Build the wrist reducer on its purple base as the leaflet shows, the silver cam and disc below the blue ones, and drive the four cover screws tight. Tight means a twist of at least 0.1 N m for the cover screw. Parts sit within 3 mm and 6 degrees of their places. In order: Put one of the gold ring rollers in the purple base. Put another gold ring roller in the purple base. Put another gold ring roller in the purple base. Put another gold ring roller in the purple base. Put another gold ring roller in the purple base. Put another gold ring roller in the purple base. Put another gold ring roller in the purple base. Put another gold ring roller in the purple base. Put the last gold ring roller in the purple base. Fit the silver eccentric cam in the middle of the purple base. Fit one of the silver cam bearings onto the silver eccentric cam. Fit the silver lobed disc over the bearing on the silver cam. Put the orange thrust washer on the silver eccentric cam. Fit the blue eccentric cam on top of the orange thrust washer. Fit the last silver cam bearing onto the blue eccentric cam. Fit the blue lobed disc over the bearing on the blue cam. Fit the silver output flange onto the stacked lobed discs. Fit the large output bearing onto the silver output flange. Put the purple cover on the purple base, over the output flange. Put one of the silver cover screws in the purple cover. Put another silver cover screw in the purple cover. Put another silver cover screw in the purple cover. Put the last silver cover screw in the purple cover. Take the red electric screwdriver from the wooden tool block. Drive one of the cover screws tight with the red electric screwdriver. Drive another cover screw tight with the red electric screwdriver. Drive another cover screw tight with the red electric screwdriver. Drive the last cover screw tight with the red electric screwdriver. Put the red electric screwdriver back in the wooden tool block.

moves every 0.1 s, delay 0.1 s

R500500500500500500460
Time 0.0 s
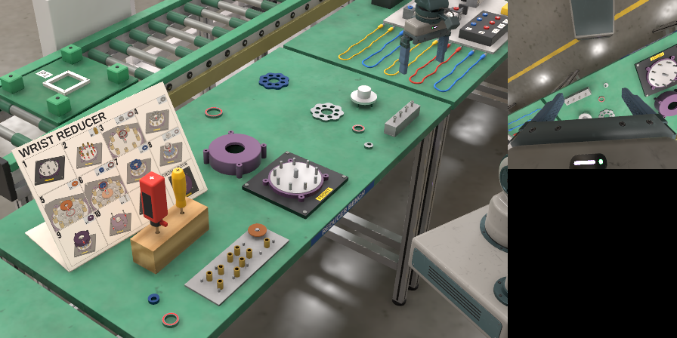C535 R605710661500600500415500448110e643631584

R497501497500500500460
R491502491500500500460
R482505482500500500460
R472510473500500500463
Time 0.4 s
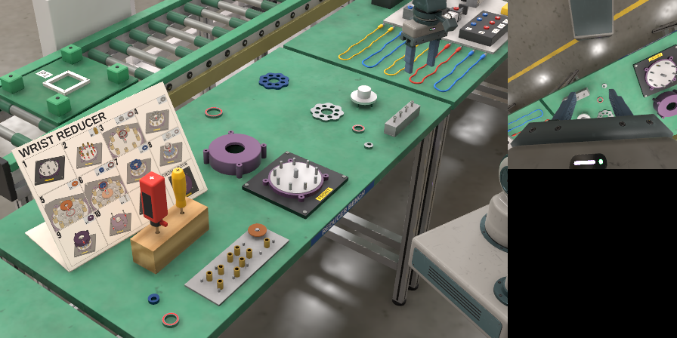C535 R602711659500600500415500448047e643631583

R466516467
R463518465
R463519464
R462520463
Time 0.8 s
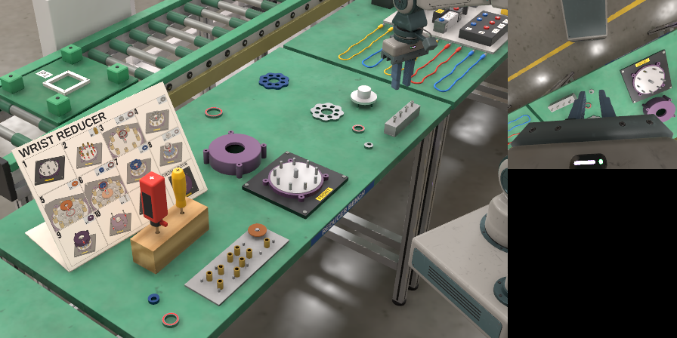C535 R588717645500600501415500448025e641631580

R462521463
R462521464
R462521464
R463521464
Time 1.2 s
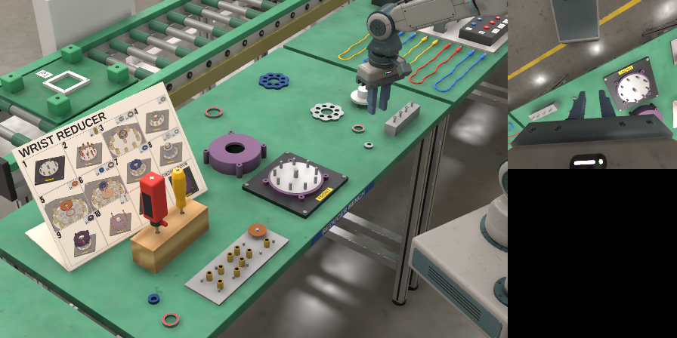C535 R573726630500600500415500448025e637631581

R463521464
R463522464
R462522464
R463522464
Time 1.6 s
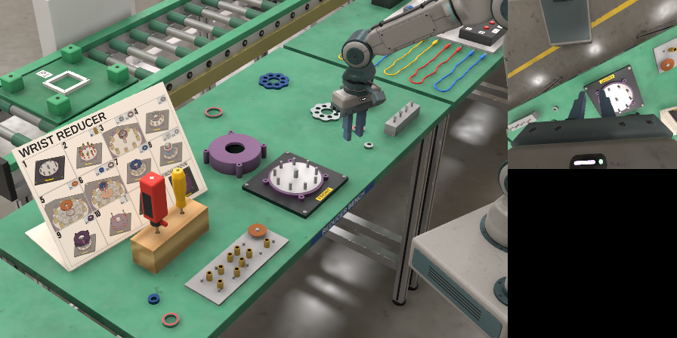C535 R557735614500600500415500448025e629633584

R463522464
R463522465
R463523465
R463523464
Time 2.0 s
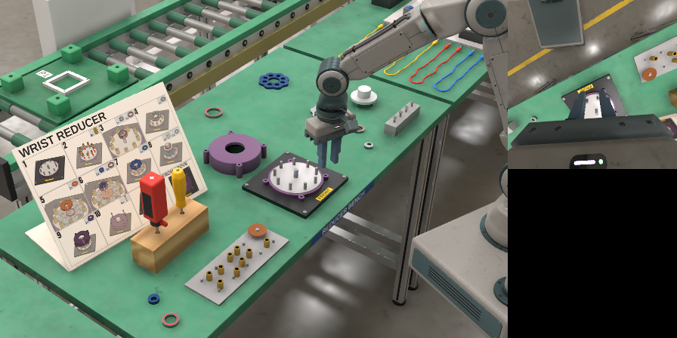C535 R542744600500600500415500448025e617638587

R463523464
R463523465
R464524465
R464524465
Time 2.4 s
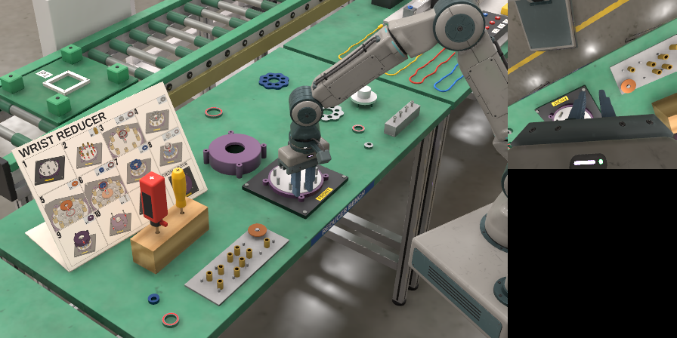C535 R526754585500600500415500448025e601645586

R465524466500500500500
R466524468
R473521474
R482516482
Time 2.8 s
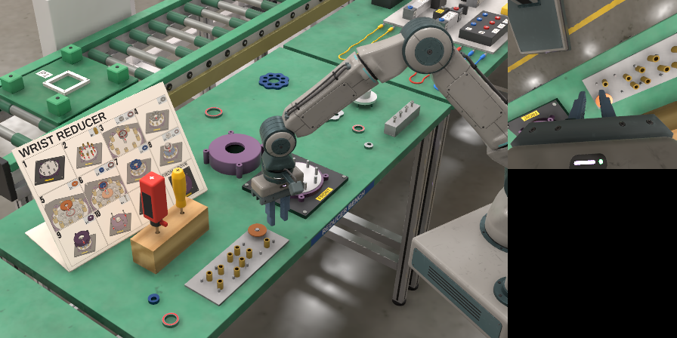C535 R512764571501600500415501448025e586656582

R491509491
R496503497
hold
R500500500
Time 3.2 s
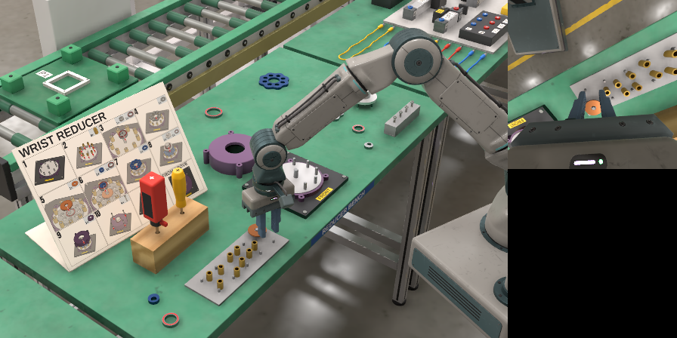C535 R508767567500600500415500448025e581661579

hold
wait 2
R499499500500503500500
R496498499500508500500
R491499497500516500500e495505497
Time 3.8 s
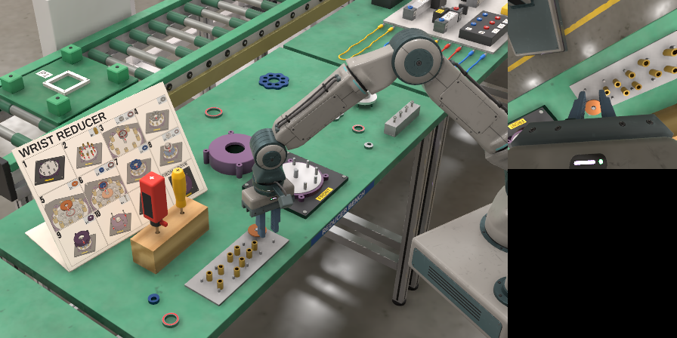C535 R508767567500600500413500451025e581661579

R488501496500523500500
R487502497500527500500
R487503497500526500500
R490503497500520500500
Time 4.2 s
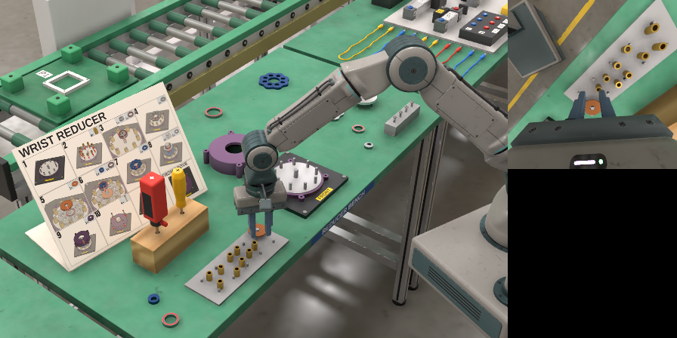C535 R503768566500600500402500482025e578663577

R493503498500513500500
hold
hold
hold
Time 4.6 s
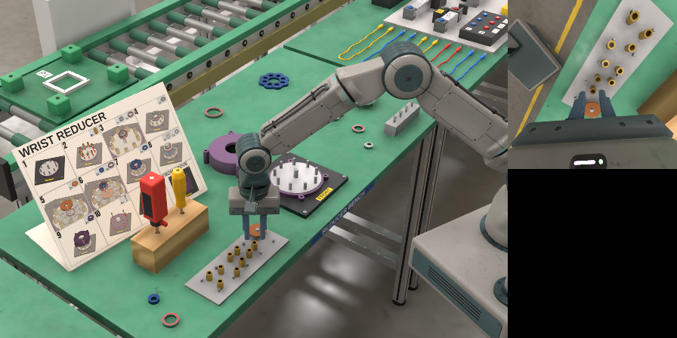C535 R501769565500600500400500497025e576666574

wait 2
R500503500
R500506500
R500511500
R499513500
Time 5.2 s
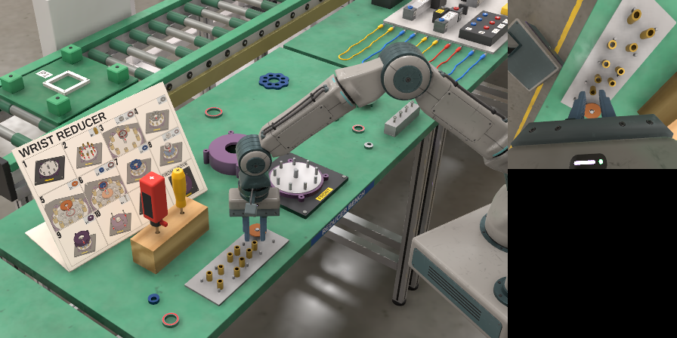C535 R501770565500600500400500497025e575666574

R500512500
R500509501
hold
hold
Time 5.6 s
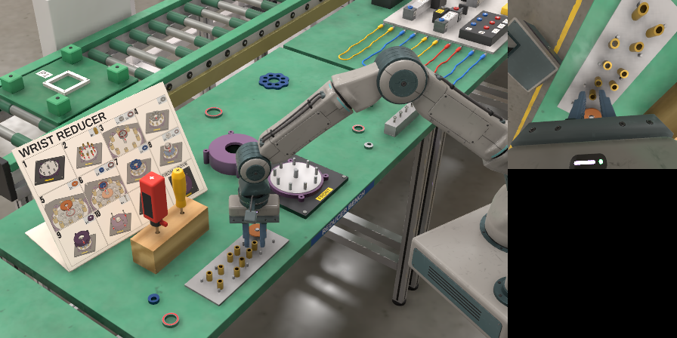C535 R501775565500600500400500497025e574669574

R500500500
R500500500500501500476
hold
hold
hold
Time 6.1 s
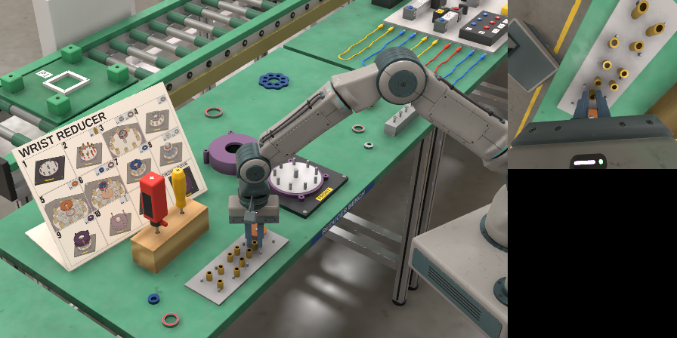C535 R500775565500600500400500498013e573669574

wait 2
R500491500
R502483502
R508476515
R515475530
